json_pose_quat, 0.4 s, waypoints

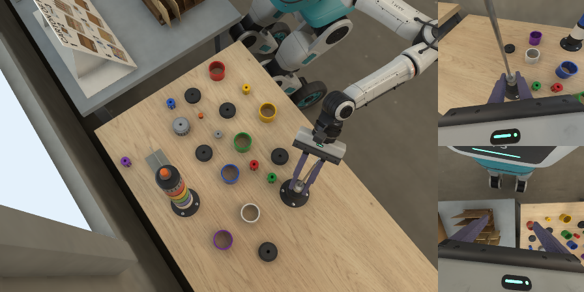R 300 53 298, 0 0 -100, 0 100 0, 128. L 371 690 97, 55 45 -70, 64 -77 0, 27. Base. Camera 632 824 1132, -10 -31 -94, -91 41 -4
{"right": {"position": [0.300, 0.053, 0.298], "rotation": [0.000, 0.000, 1.000, 0.000], "gripper": 0.128}, "left": {"position": [0.371, 0.690, 0.097], "rotation": [0.130, -0.869, -0.312, -0.362], "gripper": 0.027}, "base": [0.000, 0.000, 0.000]}

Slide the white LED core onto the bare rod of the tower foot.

{"left": {"position": [0.371, 0.690, 0.078], "rotation": [0.126, -0.871, -0.306, -0.364], "gripper": 0.046}}
